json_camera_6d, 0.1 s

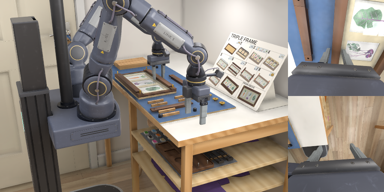R 181 69 1267, 2 93 37, 38 33 -86, 92. L 79 -104 1923, 3 93 36, -92 16 -35, 39. Camera 653, -3 -93 -37
{"right": {"position": [0.181, 0.069, 1.267], "rotation": [0.924, -0.161, 0.347, 0.382, 0.329, -0.863], "gripper": 0.092}, "left": {"position": [0.079, -0.104, 1.923], "rotation": [0.389, 0.318, -0.865, -0.921, 0.164, -0.354], "gripper": 0.039}}

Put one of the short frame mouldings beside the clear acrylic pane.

{"right": {"position": [0.181, 0.069, 1.267], "rotation": [0.924, -0.161, 0.347, 0.382, 0.328, -0.864], "gripper": 0.092}, "left": {"position": [0.079, -0.109, 1.921], "rotation": [0.389, 0.318, -0.865, -0.921, 0.164, -0.354], "gripper": 0.039}}
